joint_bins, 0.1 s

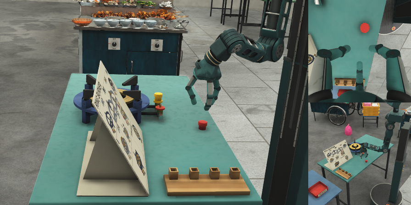R joints -25 -1 111 -37 -91 -120, 394 73 126, 0 -1 -100, -74 67 0, 54, tips 0 -35 152, 31 18 153, -30 18 153. Torso joints 828. Base. Camera 1059 1294 614, -34 -88 -34, -94 34 5

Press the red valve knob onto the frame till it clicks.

128 129 126 128 128 128 93 128 128 128 128 128 128 128 128 128 128 128 128 118
